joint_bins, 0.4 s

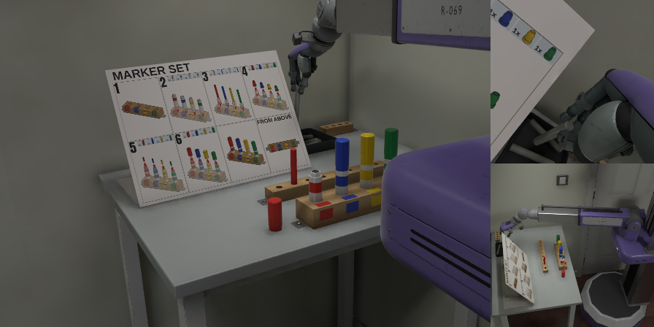R joints 12 87 241 13 -45 -19, 889 -138 168, 12 0 -99, 99 1 12, 5, tips 16 38 122, 24 60 122, 6 56 123, -8 30 69, -17 31 61. Torso joints 651. Base. Camera -241 501 425, 87 -37 -33, -41 -91 -5

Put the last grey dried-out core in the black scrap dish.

125 112 142 142 147 109 0 128 128 128 128 128 128 128 128 128 128 128 128 128 128 128 128 128 128 128
